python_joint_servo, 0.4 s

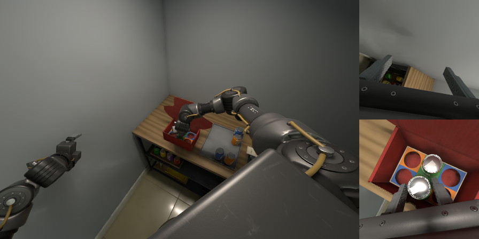R joints 69 38 -104 88 -50 -42 -27, 593 -326 116, 45 -18 -88, -35 -94 1, 52. L joints 28 29 -29 109 -32 -61 -49, 647 213 291, 82 -14 -55, 43 -46 77, 110. Torso joints 917. Base. Head -31 46. Camera 120 -42 814, 59 -36 -72, -51 -86 0
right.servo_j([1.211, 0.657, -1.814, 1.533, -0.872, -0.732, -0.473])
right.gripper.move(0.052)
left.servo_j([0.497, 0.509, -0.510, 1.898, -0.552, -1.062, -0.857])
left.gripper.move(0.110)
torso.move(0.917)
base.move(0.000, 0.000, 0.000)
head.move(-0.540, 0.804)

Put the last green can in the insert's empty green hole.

right.servo_j([1.165, 0.635, -1.834, 1.471, -0.783, -0.731, -0.531])
right.gripper.move(0.046)
left.servo_j([0.496, 0.510, -0.509, 1.899, -0.551, -1.062, -0.857])
head.move(-0.538, 0.804)
